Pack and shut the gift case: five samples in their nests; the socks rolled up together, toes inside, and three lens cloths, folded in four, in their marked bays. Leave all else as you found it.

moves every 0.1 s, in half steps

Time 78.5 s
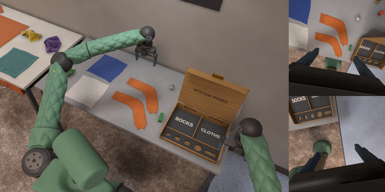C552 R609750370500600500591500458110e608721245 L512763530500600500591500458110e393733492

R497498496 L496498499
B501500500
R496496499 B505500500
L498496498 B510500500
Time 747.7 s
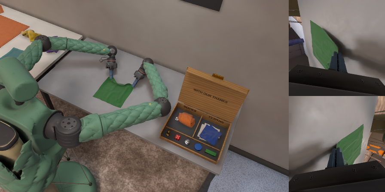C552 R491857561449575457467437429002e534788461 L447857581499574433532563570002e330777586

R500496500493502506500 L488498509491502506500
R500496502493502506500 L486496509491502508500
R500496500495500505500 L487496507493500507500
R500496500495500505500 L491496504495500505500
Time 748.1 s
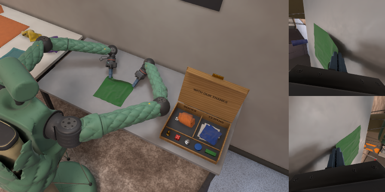C552 R491857561446571455469433433002e533790463 L445857583495571429530568566002e331779585

L494498501496500503500
hold
hold
hold
hold
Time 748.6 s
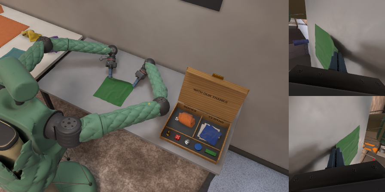C552 R491857562444569454470431434002e533790463 L444857583494569428529570565002e332779585

hold
hold
hold
R498496498500500500513 L498496498500500500513
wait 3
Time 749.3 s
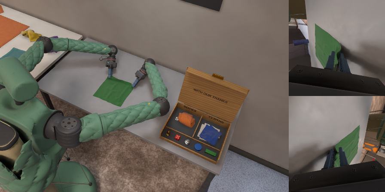C552 R491857562444569454470431434015e533790463 L444857583494569428529570565015e332779585

hold
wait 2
R499496504500500500503 L499498504
R502496510 L502498510500500500503
R505498515 L506496517
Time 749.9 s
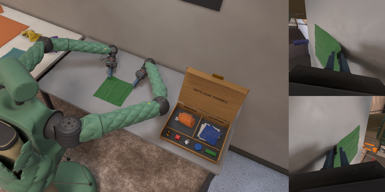C552 R492857563444569453470431434018e532790464 L445857584494569428529570565017e333780585

R508496521 L506496521
R509494525 L509494525
R512490526 L510490527
R510484527 L512482526
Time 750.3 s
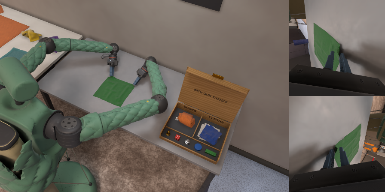C552 R494857568444569453470431434018e530790469 L447856589494569428529571565018e337780584

R509476525 L509476525
R508466521 L506466521
R505460515 L505462515
R502470508 L501472506
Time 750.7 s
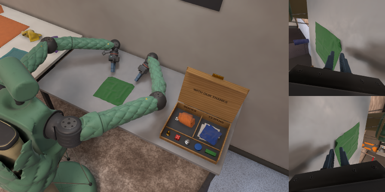C552 R496852572444569454470431434018e528788472 L449851594494569428529571565018e340778583

L498488500
hold
hold
R493498497506500499497 L499500496503500495497
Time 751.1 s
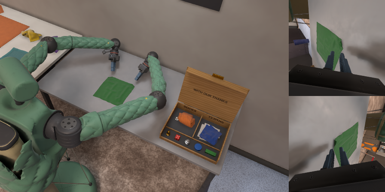C552 R497850573444569453470431434018e528788473 L450849595494569428529571565018e340777583

R489498496512502498495 L498500492508498490500
R485498495518504496500e506500491 L498500488515498485496
R479500496525504495497 L499500486521496481495
R477502497529504494500 L503502483524494479500e471488508
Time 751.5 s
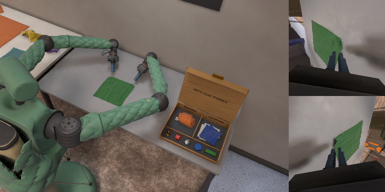C552 R494850572445575463468441426009e531786467 L450850593502576435534561572010e333775585

R477502497532506495500 L503502483524494477500
R477502497530506496500 L503502485524494477500
R478502494529506494497 L501504485524494477496
R477500497529504494500 L501500487522494477500
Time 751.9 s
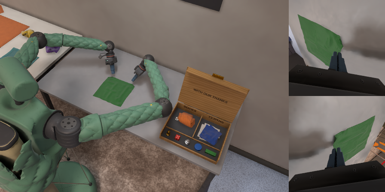C552 R490851572447583482463459417003e536786457 L451851589517584449539542582002e322771587

R479500498528504496495 L501500487520496479495
R481502498524504497500 L502500489519496482500
R483504497524504495500 L502502489519496482500
R485506497523502493500 L501506487519498484500
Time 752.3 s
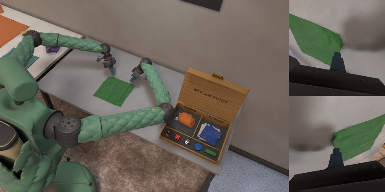C552 R486852571450587500459476412000e540787448 L452852587530587462541524588000e314769588

R483508497521502492500 L501510485520498486500
R485510497519502492500 L500512490518500490500
R487512499517500492500 L501514494516500490500e506500501
R490510500515500493500 L503510493514500491500
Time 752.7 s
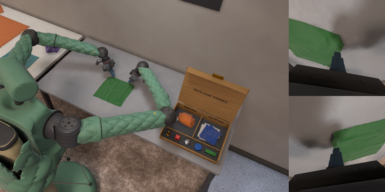C552 R483855571455588513458491410000e541788443 L453855585538589474542508590000e311767588

R492508500513500493500 L501510494515500493500
R491508498511500494500 L499510496
R491510498 L499512494505500497500
R494512499 L497512496
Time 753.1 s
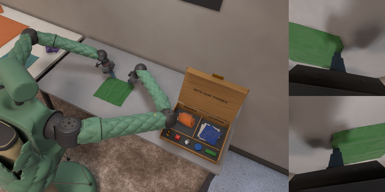C552 R482858571459589519458500409000e542789441 L453858584541589480542500591000e311766588

R496512501 L498512498
R498510498 L498510498
R500506498 L500506498
L498502498
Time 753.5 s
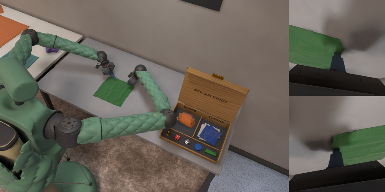C552 R482860571458589519458500409000e541790441 L453860584542589481542500591000e311767588

R498500498
hold
hold
R502500498e497498513
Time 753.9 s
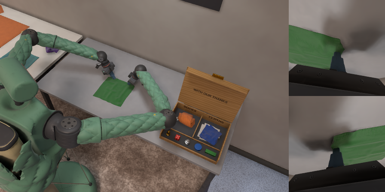C552 R482860571458589519458500409000e541791441 L453860584542589481542500591000e311767588

R505500495e498500509
R511500492
R514500491
R518500490
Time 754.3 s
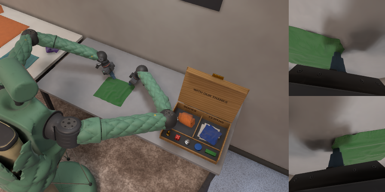C552 R485860570458589519458500409000e542790440 L453860584542589481542500591000e311767588

R520500488
R522500487
R520500488
R520500488
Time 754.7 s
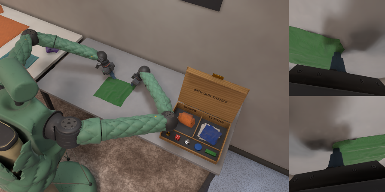C552 R489860568458589519458500409000e543789437 L453860584542589481542500591000e311767588

R518500488
R512500491
R509500494
hold
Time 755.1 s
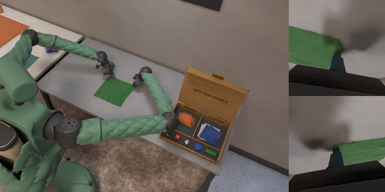C552 R492860567458589519458500409000e543789435 L453860584542589481542500591000e311767588

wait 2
R500502498 L496500501
R500504498 L495500503
L491498504
L487498505
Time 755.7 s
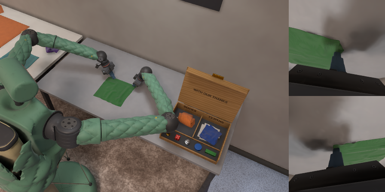C552 R492860567458589519458500409000e543789435 L452860585542589481542500591000e310767588

L483500508
L479498508
L475498509
L473500510
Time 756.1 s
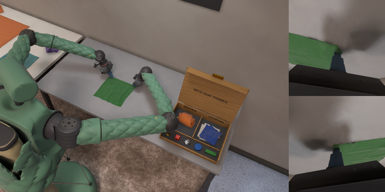C552 R492860567458589519458500409000e543789435 L449860587542589481542500591000e307767589

L475498509
L475498509
L476500511
L476498511e494504501
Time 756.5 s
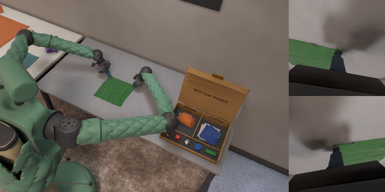C552 R492860567458589519458500409000e543789435 L444860589542589481542500591000e303768589

L477498509e492502500
L477500509
L481500508
L485496507
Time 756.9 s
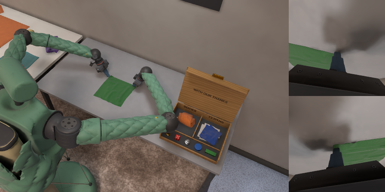C552 R492860567458589519458500409000e543789435 L440860591542589481542500591000e299767589

L491496504
hold
L498498498
hold
L498496498
R500496498 L496486499
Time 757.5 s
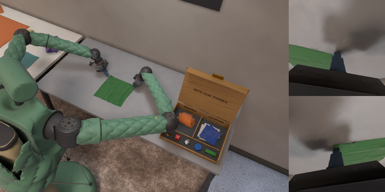C552 R492860567458589519458500409000e543789435 L440860591542589481542500591000e298767589

R499484496500500498510 L496476499500500500510
R496470489499500496507 L492468491501500504507
R488460480496500491513 L489464478504500507516
R479466466492500483500 L486468460508500517500
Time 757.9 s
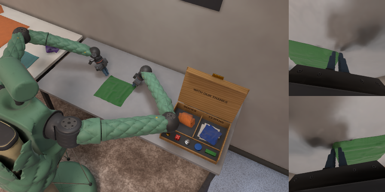C552 R492856565461590518458500409013e544787433 L439855590539590481542500591010e297762588

R468474455489500476515 L485478446511500524519
R467486450488500474500e499472516 L484484440513500526500
R465486450488500474510 L483486438513500526509
R468486452487500476500 L484488442511500524500e560450492
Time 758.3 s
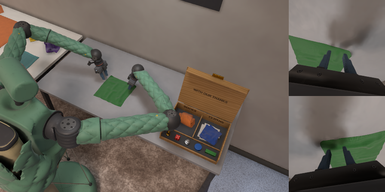C552 R486852555478597511457501410038e545780433 L436852578523597490542499591038e305750587

R469486457487500478504 L486490450509500523504
R475488470492500483500 L490490461508500517500
R483492479496500489500 L492492473504500511500
R492494489497500495500
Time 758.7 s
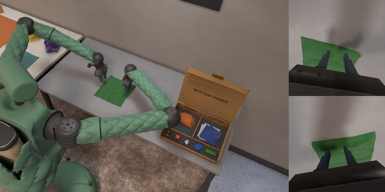C552 R481851549489599506457500410042e545777435 L434850570512599495542500591042e313741586

L497496496500500502500
hold
L498498498
hold
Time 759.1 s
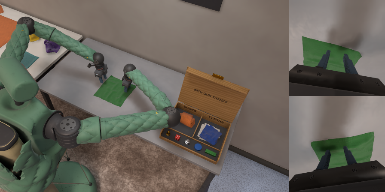C552 R481850548490599504457500410042e545777435 L434850569510599495542500591042e314741585

R497502495500500498500 L497502495502502502500
R494508489497502495500 L498508492503502504500
R491514486496502493500 L500514488504502507500
R490516484496504491500 L500518488504504509500
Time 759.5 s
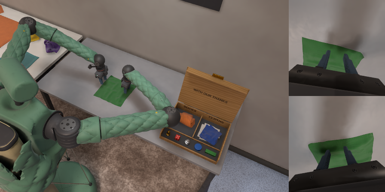C552 R480853546494600503456500410042e544777436 L434853568506600497543500590042e317741585

R490518484496504491500 L500518488504504509500
R491518486496504491500 L498516490504504507500
R491516488 L496516491503504505500
R492514491497502496500 L496516493503502504500
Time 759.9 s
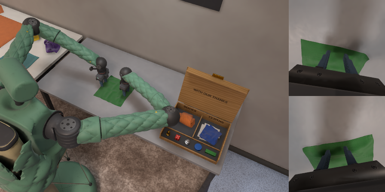C552 R479857543499600500454500411042e544778437 L434857566501600499546500589042e322742585

R495514495 L499516494
R498514498 L500514498
R498512498 L498512498
R498510498 L498510498
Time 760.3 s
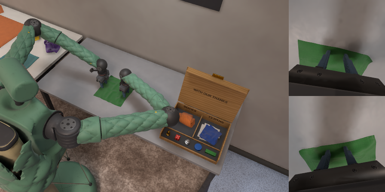C552 R478860543500600499454499411042e544780438 L434860566500600500546500589042e324743585

R498506498 L498508498
R498504498 L498504498
L498500498
R498502498500500500497 L498500498500500500497
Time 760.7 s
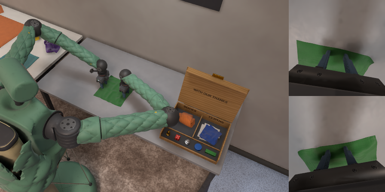C552 R478861543500600500454500411042e544780438 L434861565500600500546500589042e324744585

hold
hold
hold
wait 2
R498500498500500500497 L498500498500500500497
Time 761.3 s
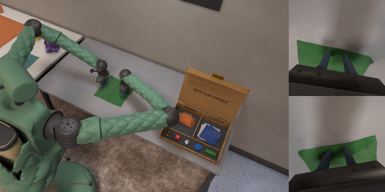C552 R478861543500600500454500411039e544781438 L434861565500600500546500589039e325744585

hold
hold
hold
R498500498500498500497 L498500498500500500497
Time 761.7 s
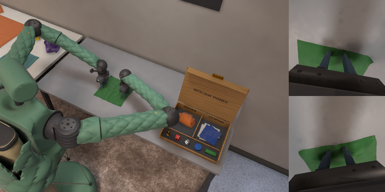C552 R478861543500600500453500411036e544781438 L434861565500600500546500589036e325744585

hold
R498500498500500500500
hold
R498500498500500500496 L498500498500500500496
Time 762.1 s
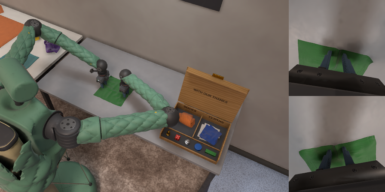C552 R478861543500600500454500411029e544781438 L434861565500600500546500589029e325744585

hold
hold
hold
R498500498500500500496 L498500500500500500496
hold
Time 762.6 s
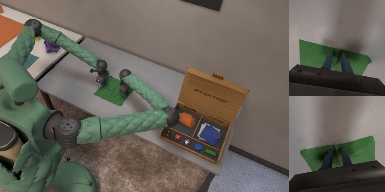C552 R478861543500600500454500411026e544781438 L434861566500600500546500589025e325744585

hold
hold
R498500498500500500496 L498500498500500500496
hold
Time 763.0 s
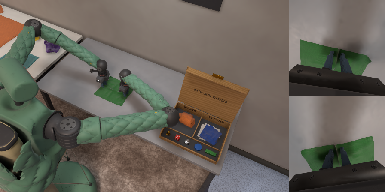C552 R478861543500600500454500411022e544781438 L434861566500600500546500589021e325744585

hold
hold
R498500498500500500496 L498500498500500500496
hold
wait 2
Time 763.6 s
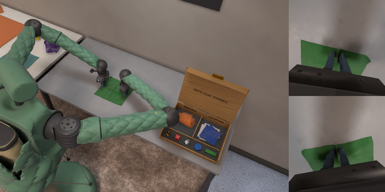C552 R478861543500600500454500411018e544781438 L434861565500600500546500589017e325744585

R498500498500500500496 L498500498500500500496
hold
hold
hold
R498500498500500500493 L498500498500500500493
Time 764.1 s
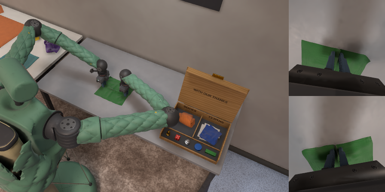C552 R478861543500600500454500411006e544781438 L434861565500600500546500589005e325744585

R498500498500500500493 L498500498500500500493
R498500498500500500495 L498500498500500500495
hold
hold
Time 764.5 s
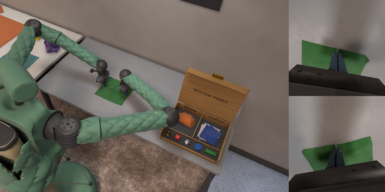C552 R478861543500600500454500411002e544781438 L434861565500600500546500589002e325744585

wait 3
R498494498 L496492499
R498484498 L496484499
R500472498 L496470501e502490498
R500460498 L494460499
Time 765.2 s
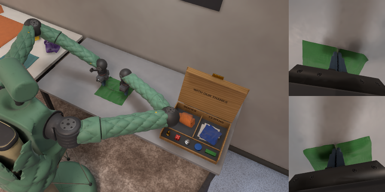C552 R479859543500600500454500411002e544780437 L434859566500600500546500589002e324742585

R499452496e501478504 L494452499
R499448496e499478506 L494450499
R497446496 L495448497
R497450495 L495450495
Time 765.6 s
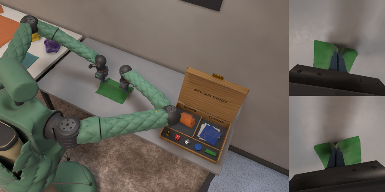C552 R479849542500600500454500411002e544775436 L433849565500600500546500589002e321737584

R497448495 L497450495
R494450491 L494450491
R489454484 L490454484
R487458478 L485456479
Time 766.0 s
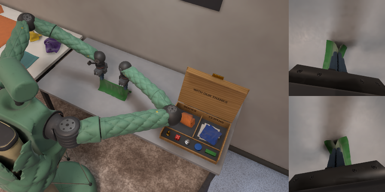C552 R478840541500600500454500411002e545772434 L432839564500600500546500589002e318731583

R481462469 L481464469e495482495
R479470466 L481470465
R481474465 L481474465
R484478471e501488496 L481478469
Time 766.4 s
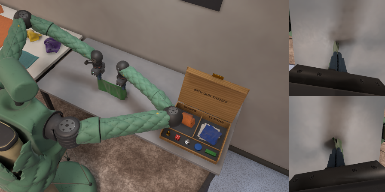C552 R475833534500600500454500411002e546770431 L429833557500600500546500589002e315726581

R485482477e500490498 L485484477
R489488484 L489488486
R494494491 L494494491
R497496496
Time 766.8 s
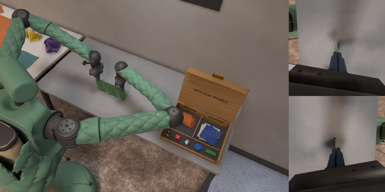C552 R473831531500600500454500411002e546768429 L427831554500600500546500589002e314724581

L498498498
hold
hold
hold
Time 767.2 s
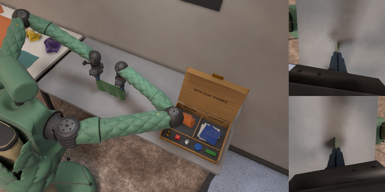C552 R473831531500600500454500411002e546768429 L427831554500600500546500589002e314724581

R496496499
hold
hold
R498496498
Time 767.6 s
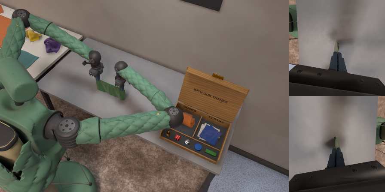C552 R473831531500600500454500411002e546768429 L427831554500600500546500589002e314724581

hold
hold
hold
hold
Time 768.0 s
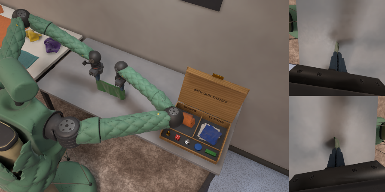C552 R473831531500600500454500411002e546768429 L427831554500600500546500589002e314724581

hold
hold
R498502502498500500500 L498502502498500500500
R501508506496500501500 L501508506496500501500
